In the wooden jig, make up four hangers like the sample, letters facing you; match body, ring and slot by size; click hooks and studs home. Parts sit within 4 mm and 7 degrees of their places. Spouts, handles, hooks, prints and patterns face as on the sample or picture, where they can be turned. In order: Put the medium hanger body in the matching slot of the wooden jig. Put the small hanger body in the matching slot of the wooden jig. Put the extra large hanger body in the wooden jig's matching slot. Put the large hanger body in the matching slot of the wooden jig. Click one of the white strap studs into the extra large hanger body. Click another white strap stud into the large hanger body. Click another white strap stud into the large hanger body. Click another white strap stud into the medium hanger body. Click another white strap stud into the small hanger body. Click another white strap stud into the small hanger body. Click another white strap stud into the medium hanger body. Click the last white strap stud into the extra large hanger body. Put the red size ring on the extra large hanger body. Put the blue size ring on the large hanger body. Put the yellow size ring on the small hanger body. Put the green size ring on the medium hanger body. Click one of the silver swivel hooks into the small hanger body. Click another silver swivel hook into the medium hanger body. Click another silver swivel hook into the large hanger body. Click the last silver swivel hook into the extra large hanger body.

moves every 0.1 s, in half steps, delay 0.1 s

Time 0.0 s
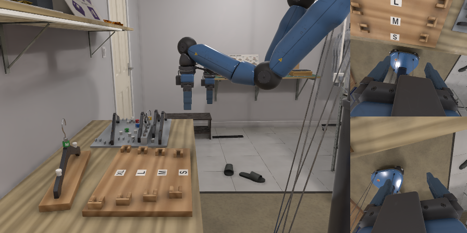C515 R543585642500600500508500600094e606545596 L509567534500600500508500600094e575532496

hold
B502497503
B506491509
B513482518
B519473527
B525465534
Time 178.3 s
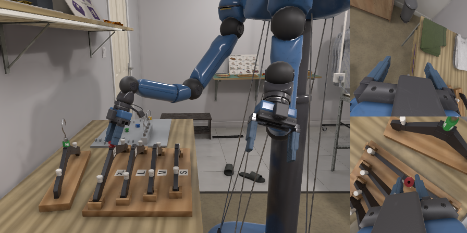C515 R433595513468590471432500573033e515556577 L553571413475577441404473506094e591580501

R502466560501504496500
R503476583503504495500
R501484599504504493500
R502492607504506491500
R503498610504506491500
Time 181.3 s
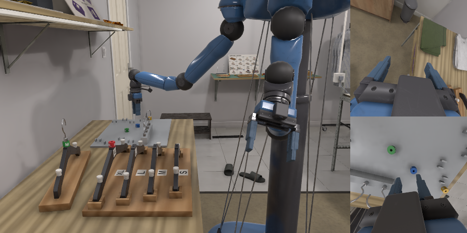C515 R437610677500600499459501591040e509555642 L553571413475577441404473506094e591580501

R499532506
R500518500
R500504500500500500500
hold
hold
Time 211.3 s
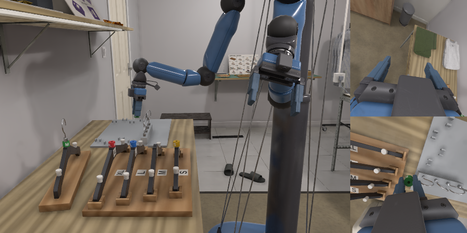C515 R450587584486599494460499592024e534545606 L553541413475577441404473506094e591551501

R535486403498496500500
R533486403
R533488403500496500500
R535490403
R537490404
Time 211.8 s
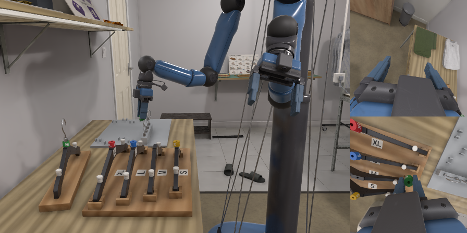C515 R459583557486599494457499591024e536545598 L553541413475577441404473506094e591551501

R535490403498496500500
R535494403
R535498403500496500500
R533502405
R532508409498498500500
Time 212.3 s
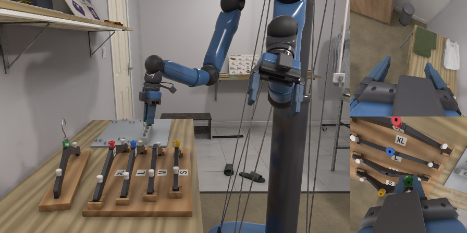C515 R469582530486599494455499589024e535542587 L553541413475577441404473506094e591551501

R529516419498498500500
R523526438
R515532460500498500500
R508532483
R503526497
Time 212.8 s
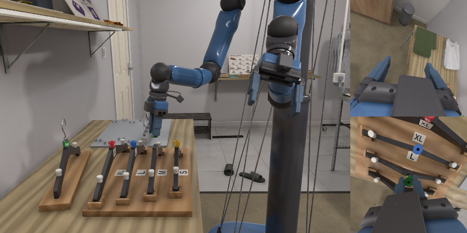C515 R476589512487599494454499589024e535538577 L553541413475577441404473506094e591551501

R500514502
hold
hold
R500508498500498500500
R499518498
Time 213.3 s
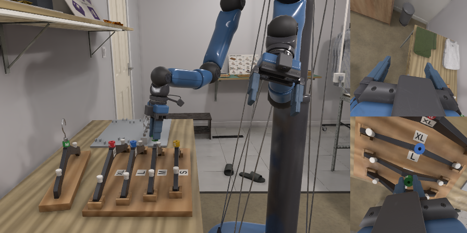C515 R476592512487599493453500588024e535538577 L553541413475577441404473506094e591551501

R499520498498498500500
R500518500498498500500
R501516502
R500510500500500500510
R500504500
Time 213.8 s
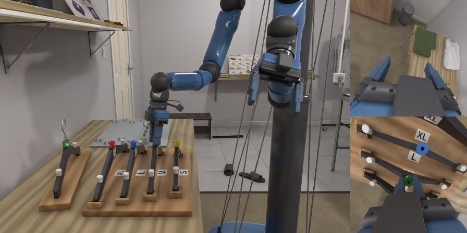C515 R475597512487599492452500588024e535538577 L553541413475577441404473506094e591551501

hold
hold
hold
hold
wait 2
R499482504
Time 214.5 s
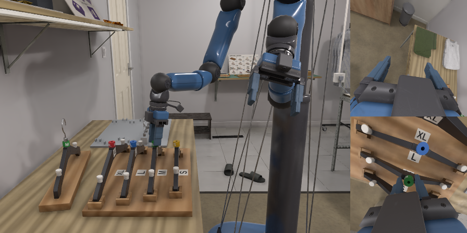C515 R475597512487599493452500588034e535538577 L553541413475577441404473506094e591551501

R500462510500498500500
R497454532500494500500
R492456560500492500500
R489462584500490500500
R489470598500488500500
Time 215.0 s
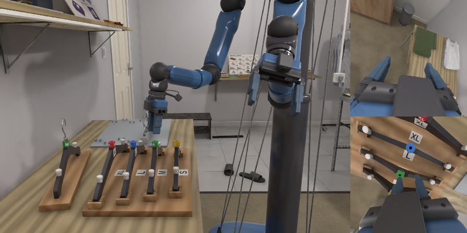C515 R474587521487599492448500585034e536540582 L553541413475577441404473506094e591551501

R488478606500486500500
R485482607500486500500
R485486607500486500500
R487488608500486500500
R487490608500486500500
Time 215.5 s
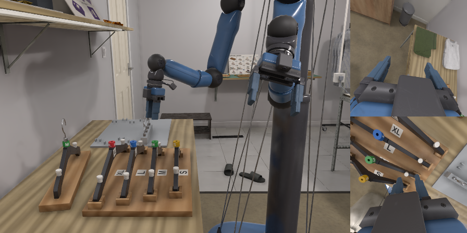C515 R470581554488599489436501577034e542547599 L553541413475577441404473506094e591551501

R487492608500486500500
R487494608502486500500
R485494607502486500500
R487494608500486500500
R485494607500486500500
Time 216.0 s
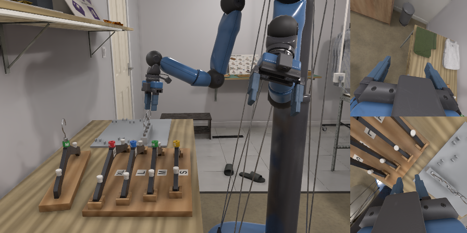C515 R467579581490599487427501568034e545549607 L553541413475577441404473506094e591551501

R485496607500486500500
R485498607500486502500
R487500608500486502500
R487500608500486500500
R485502607502486500500
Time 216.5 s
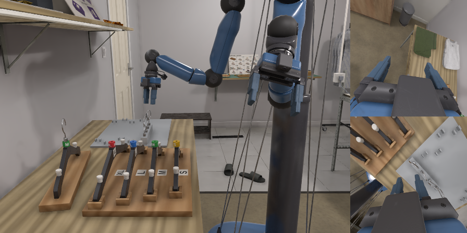C515 R463579611491598484418502558034e544548614 L553541413475577441404473506094e591551501

R485504607501486502500
R485506607500486502500
R487510608500486502500
R486516604500486502500
R487522598502488500500
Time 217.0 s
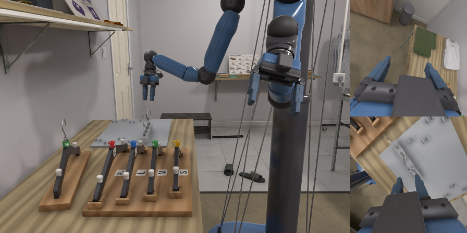C515 R459581641492598482411501546034e537546624 L553541413475577441404473506094e591551501

R490532578502490500500
R492540553500492502500
R496540526
R499532506502500500500
R502518500
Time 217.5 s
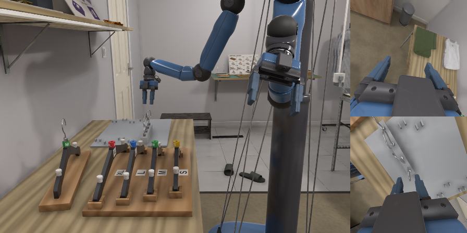C515 R457590656492598481408501539034e532543631 L553541413475577441404473506094e591551501

hold
hold
hold
R499516498
R499534498
R500552500
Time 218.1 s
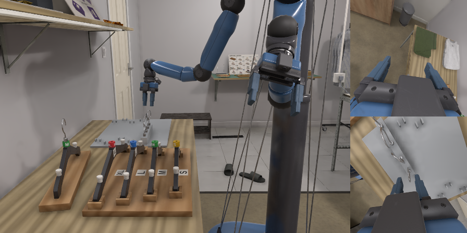C515 R457594656492598482408500540034e533543631 L553541413475577441404473506094e591551501

R500562500
R500564500
R500558500
R500546500
R500534500
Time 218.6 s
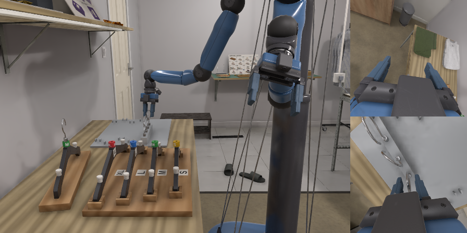C515 R457609656493598481408500540034e532543631 L553541413475577441404473506094e591551501

R500526500
R500520500
R502510500
R502504500
hold
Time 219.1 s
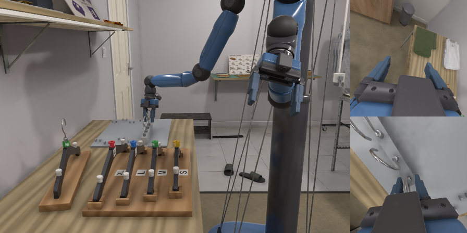C515 R457616656492598482408500540034e531542631 L553541413475577441404473506094e591551501

R500498500500498500466
R500498500
R500500500500500500500
hold
hold
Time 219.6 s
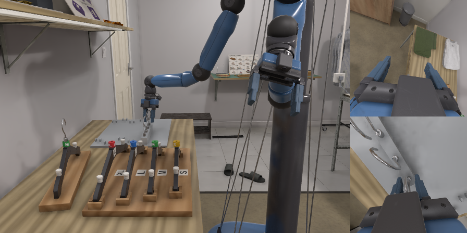C515 R457616656492598482408500539027e531542631 L553541413475577441404473506094e591551501

hold
hold
hold
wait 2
R500488500
R500476500
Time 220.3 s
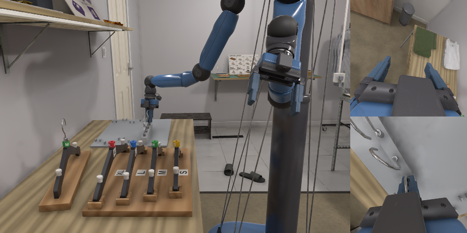C515 R457616656492598482408500539008e531542631 L553541413475577441404473506094e591551501

R500474500
R500474500
R500472500
R500470500
R500462500
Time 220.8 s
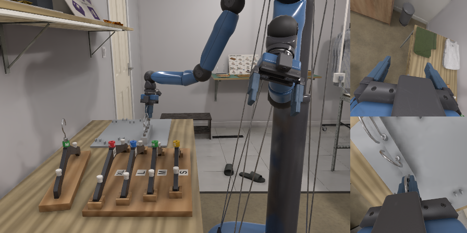C515 R457609656492598482408500539008e532543631 L553541413475577441404473506094e591551501

R501450496501500502500
R502434490503500505500
R503420480503498507500
R507412463502496511500
R512414447504496511500
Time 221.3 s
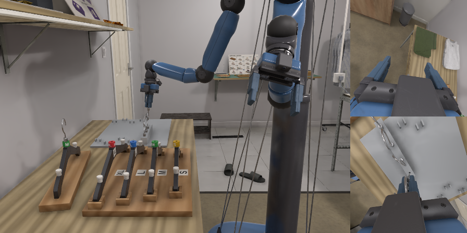C515 R457591653488598484408495538008e535544629 L553541413475577441404473506094e591551501

R516426432502496511500
R521438419500494508500
R523452409499492506500
R525464403497492503500
R526474399496492501500
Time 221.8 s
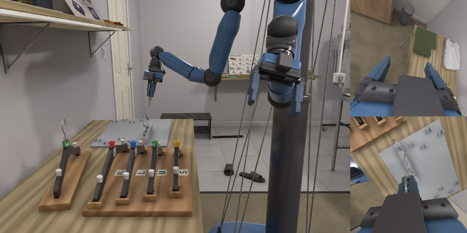C515 R463573632480597485407486533008e544548621 L553541413475577441404473506094e591551501

R526482397496492501500
R529488396496492499500
R529492396496492499500
R529494396496492499500
R529494396494492499500
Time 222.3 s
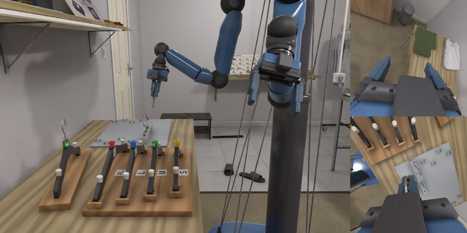C515 R470569604481596481405487527008e551550614 L553541413475577441404473506094e591551501

R527494395494492499500
R527494395496492499500
R529494396496492499500
R529494396495492497500
R529494394495492497500
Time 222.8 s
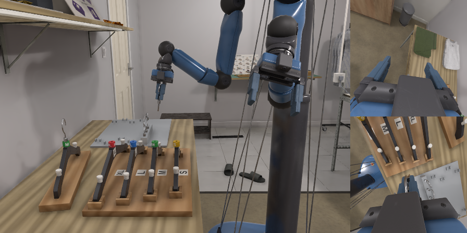C515 R479567572484596476403489520008e554550609 L553541413475577441404473506094e591551501

R529494394497492497500
R529494396499492496500
R529496396499492496500
R529498396499492496500
R529500396499492496500
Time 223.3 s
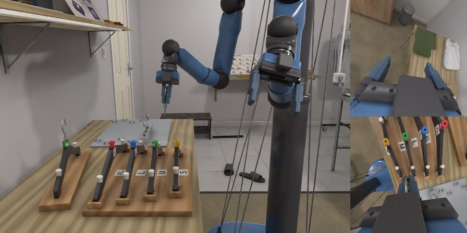C515 R487566547489596474401492513008e550549603 L553541413475577441404473506094e591551501

R529504396499492494500
R528508398501492494500
R527516404506492493500
R526526414508492492500
R519538435506494493500
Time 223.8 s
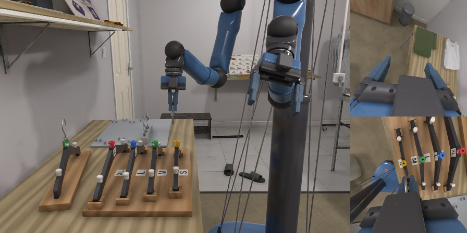C515 R494569519496597477400497506008e545545589 L553541413475577441404473506094e591551501

R512546458505498497500
R507542479502498499500
R503532497
R500518502
hold
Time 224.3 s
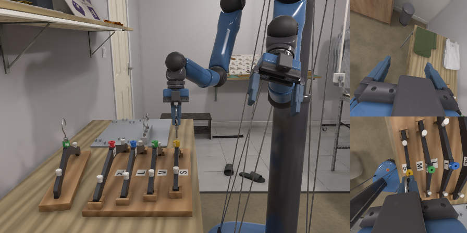C515 R497579512499598480400500503008e544543584 L553541413475577441404473506094e591551501

hold
hold
hold
hold
R500502500
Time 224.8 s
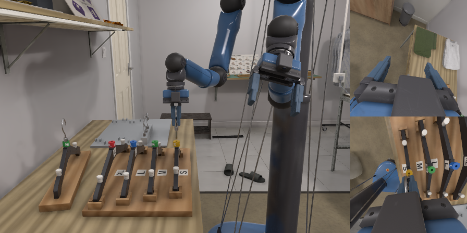C515 R497579511499598480400500503008e544543584 L553541413475577441404473506094e591551501

R499508498
R499510498
R500508498
R502510500
R502510500
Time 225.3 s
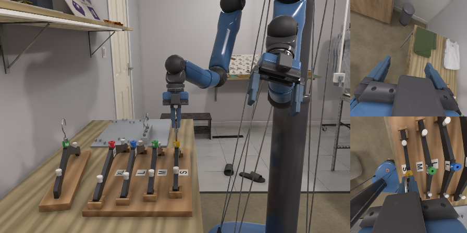C515 R497582511499598480400500503008e544543584 L553541413475577441404473506094e591551501

R500510502
R500510502
R500510502
R501508502
R501508502
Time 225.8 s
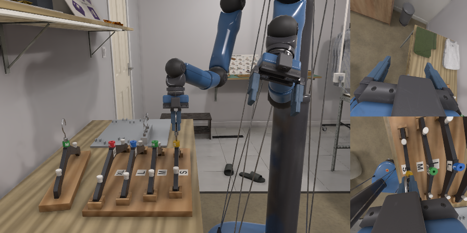C515 R497585511499598480400500503008e544544585 L553541413475577441404473506094e591551501

R500510500
R500510500
R500508500
R500508500
R500510500
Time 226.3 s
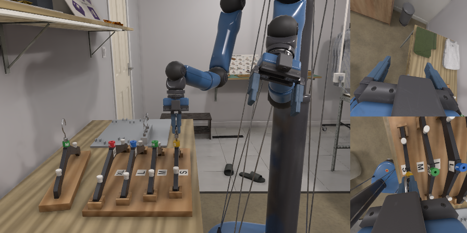C515 R497587511499598480400500503008e545544586 L553541413475577441404473506094e591551501

R500510500
R500510500
hold
hold
hold
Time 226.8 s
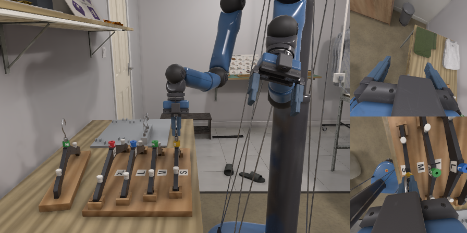C515 R497589511499598480400500503008e545544586 L553541413475577441404473506094e591551501

R501506502
R501512502
R500514500
R500520500
R500526500
R500530502
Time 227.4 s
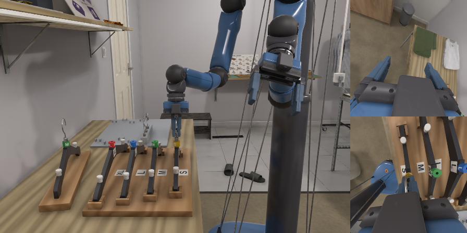C515 R497590511499598480400500503008e545544586 L553541413475576441404473506094e591551501

R500532502
hold
hold
R501514502
R502502500500500498514
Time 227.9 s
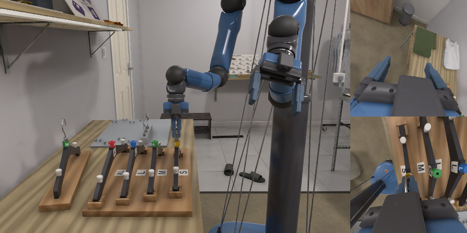C515 R497591511499598480400500503008e545544586 L554541413475576441404473506094e591551501

R500500500
R500498500500500500500
hold
hold
R502500500
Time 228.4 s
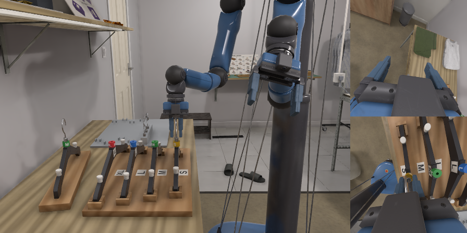C515 R497591511499598480400500503022e545544586 L553541413475577441404473506094e591551501

hold
hold
hold
hold
hold
R500480500
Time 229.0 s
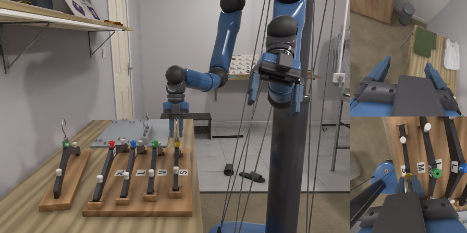C515 R497591511499598480400500503022e545544586 L553541413475577441404473506094e591551501

R500458500
R500438500
R498424500
R491426502
R478438507502500499500
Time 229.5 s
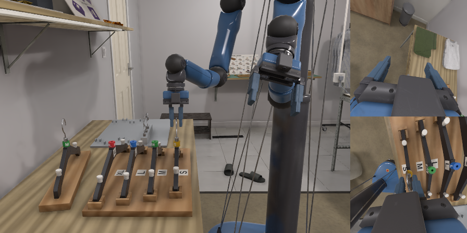C515 R496578511499598480400500503022e544543584 L553541413475577441404473506094e591551501

R452454513
R427468522504498501500
R410480532504496501500
R402488541504496501500
R402496549506496501500
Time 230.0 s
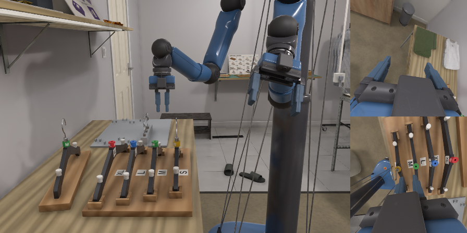C515 R481566516499598482400500502022e533538580 L553541413475577441404473506094e591551501

R405500556506496501500
R411504563504496501500
R418506571506496501512
R426510581506494501500
R436512590506494501500
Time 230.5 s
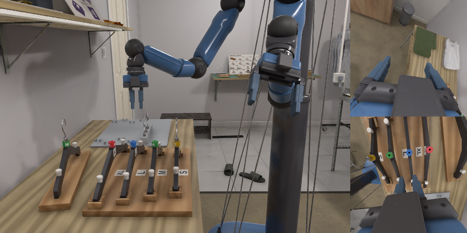C515 R453567535500599487400500497022e517531584 L553541413475577441404473506094e591551501

R450516597506496501500
R464516600508496502500
R479518606508494502500
R493518609506494499500
R505520608506496499500
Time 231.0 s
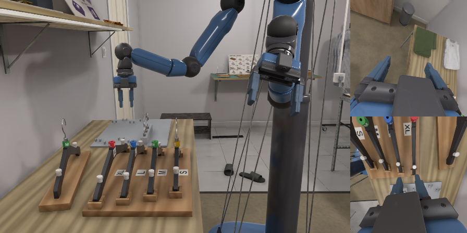C515 R443571560500600493400499492034e515532593 L553541413475577441404473506094e591551501

R516524606506496501500
R525526604506496501500
R532528602504496499500
R537532597504496499500
R536536591504496501500
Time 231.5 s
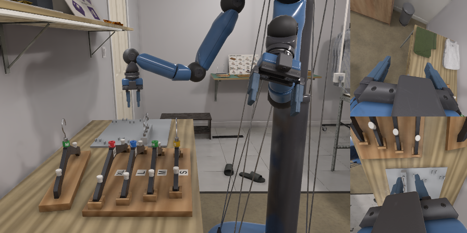C515 R449579592500600497401500487034e526542607 L553541413475577441404473506094e591551501

R532544573504498501500
R525548551504498499500
R514542526
R504532507 L500500500
R500518500
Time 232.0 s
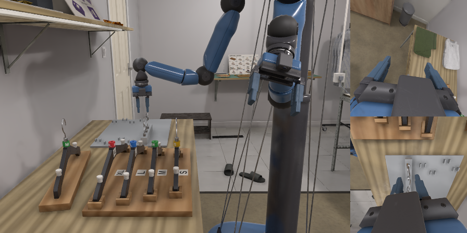C515 R455589606500600500401500485034e534545611 L553541413475577441404473506094e591551501

hold
hold
hold
R500516500500504500500
R498536500500506500500
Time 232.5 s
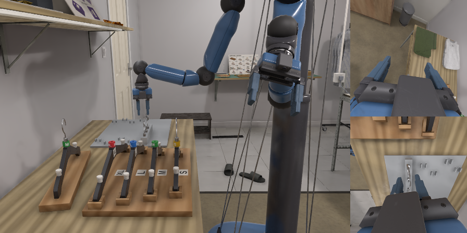C515 R455592606500600500401500486034e534545612 L553541413475577441404473506094e591551501

R499552498
R500562498
R500564500
R502558500
R500546500
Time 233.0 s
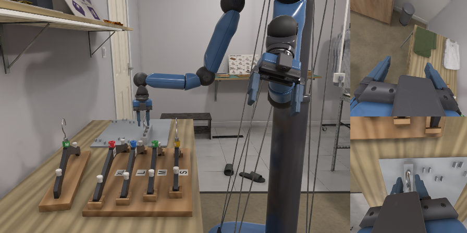C515 R455608606501600500401501488034e534545611 L553541413475577441404473506094e591551501

R500534500
R500526500
R500520500
R500512500
hold
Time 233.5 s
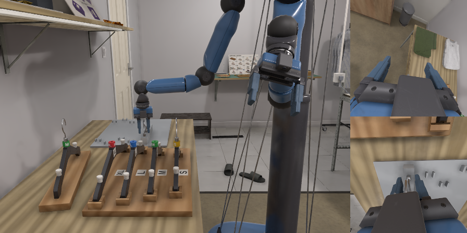C515 R455616606500600500401500488034e534545611 L553541413475577441404473506094e591551501

hold
R500498500500500500466
hold
hold
hold
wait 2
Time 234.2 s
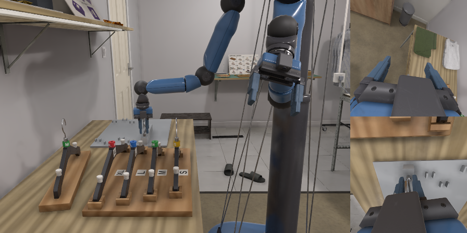C515 R455616606500600500401500488015e534545611 L553541413475577441404473506094e591551501

hold
hold
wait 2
R500488500
R500478500
R502474500
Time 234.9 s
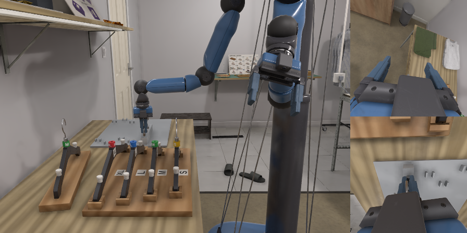C515 R455615606500600500401500488007e534545611 L553541413475577441404473506094e591551501

R502474500
R500474500
R500472500
R501466496
R502456490500502500500
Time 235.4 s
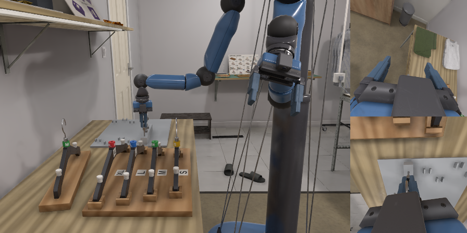C515 R455606606500600500401500488007e535546611 L553541413475577441404473506094e591551501

R506446473
R511438451500502500500
R516440432500504500500
R519444418500504500500
R519450412498504501500
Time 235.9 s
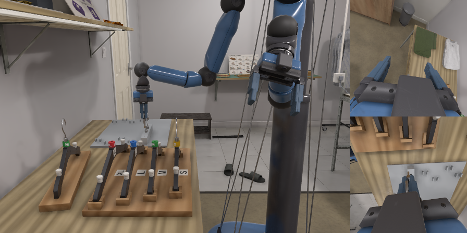C515 R458592594500600500400500491007e536546609 L553541413475577441404473506094e591551501

R518456408498504501500
R520462406498504501500
R520464406497504503500
R518466404497504503500
R521470402497504503500
